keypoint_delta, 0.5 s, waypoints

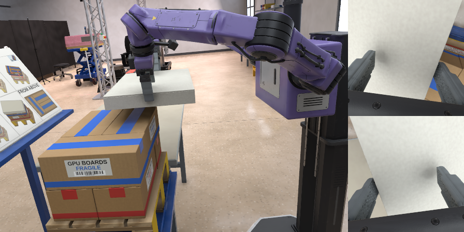R -93 182 1163, -1 93 -36, 0 -36 -93, 94. L -95 182 840, 0 93 36, -1 36 -93, 94. Base. Camera 565, -3 32 95, 100 9 0

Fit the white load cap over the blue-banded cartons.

R500501496499501491500494494 L498502504502500510503493507 B626499495
